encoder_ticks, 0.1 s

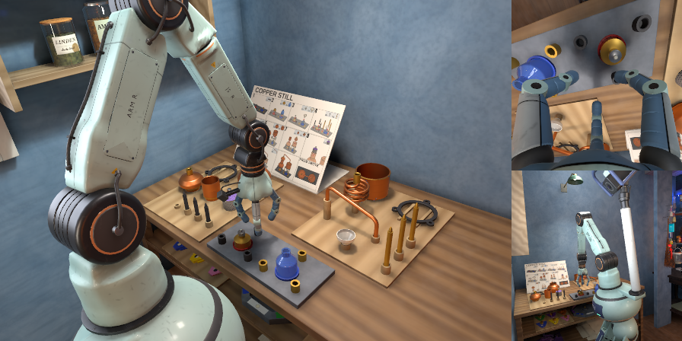R joints 85 28 128 17 24 -56, 3 -384 874, -2 0 -100, 70 -71 -1, 60, tips 0 -39 147, 33 19 147, -33 19 146. Torso joints 274. Base. Camera -579 149 1472, 64 -59 -49, -71 -70 -8
3017,2372,3501,2243,2324,1416,60,0,-39,147,33,19,147,-33,19,146,274,0,0,2048

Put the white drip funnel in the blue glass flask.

3086,2410,3434,2227,2360,1454,61,0,-39,147,34,19,146,-33,19,146,274,0,0,2048
